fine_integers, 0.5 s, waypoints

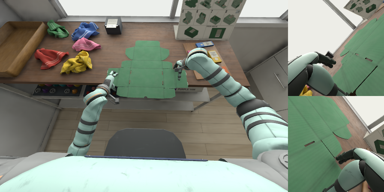R 547 -197 788, -12 -2 -99, 98 12 -13, 81, tips 13 -11 103, 18 89 104, 4 88 105. L 463 184 801, 47 -5 -88, -88 9 -47, 81, tips 13 11 103, 18 -89 104, 3 -90 105. Base. Head 2 55. Camera 155 2 1293, 41 2 -91, 3 -100 -1
54683,-19671,78847,-20233,-22909,1479,8060,1275,-1069,10319,1771,8908,10423,423,8822,10531,46279,18402,80069,-18556,20542,-5132,8060,1301,1091,10312,1777,-8909,10424,344,-8961,10523,0,0,0,282,9672

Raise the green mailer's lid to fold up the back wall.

58647,-20879,82525,-20421,-16294,-1070,8060,1258,-1031,10331,1759,8939,10408,371,8925,10534,46894,7594,79950,-18531,23205,-2749,8060,1326,1107,10336,1783,-8902,10427,341,-8951,10525,-11,-6,0,277,9667
